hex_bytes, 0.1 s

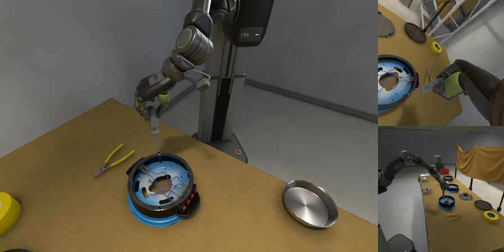R -100 318 412, -8 99 12, -96 -5 -27, 18, tips 18 32 113, 25 65 113, 9 66 114, -12 41 61, -26 46 51. Camera 579, 1 66 75, 100 -2 0

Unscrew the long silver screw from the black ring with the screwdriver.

80B7FD7FE7B081A572F7C800800800800800800800800800800800800800800800
